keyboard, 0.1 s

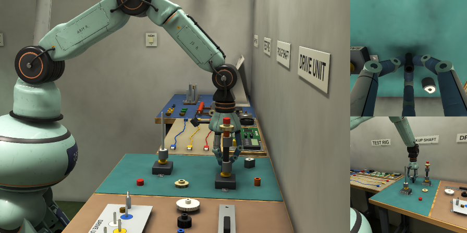R 147 389 1228, 0 100 -1, 60 0 80, 16, tips 0 -15 147, 14 8 147, -14 8 147. Base. Camera 1230, 0 20 98, 100 0 0

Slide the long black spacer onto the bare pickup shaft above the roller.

> x16 thumb 0 2 0 index -1 -1 0 middle 1 -1 0
